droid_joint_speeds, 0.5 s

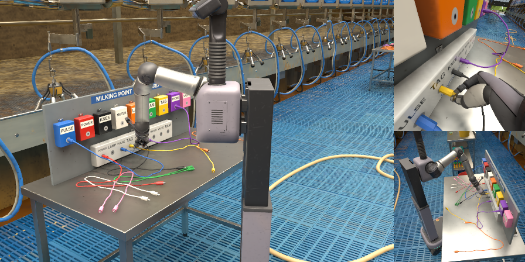R joints 113 -6 -24 106 74 16 60, 471 -380 874, 61 -16 -78, -49 -84 -21, 0, tips 12 34 105, 13 48 106, 6 38 53, -8 36 47. Torso joints 822. Base. Camera -14 1434 1530, 9 -95 -30, -100 -10 0

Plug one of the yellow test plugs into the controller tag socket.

[0.12, 0.03, 0.06, 0.16, -0.18, 0.09, 0.13, 0.62, -0.005, -0.087, 0.017, -0.010, 0.084, 0.018, -0.002, -0.001, 0.014, 0.000, -0.005, 0.015, 0.000, 0.000, 0.000, 0.000]
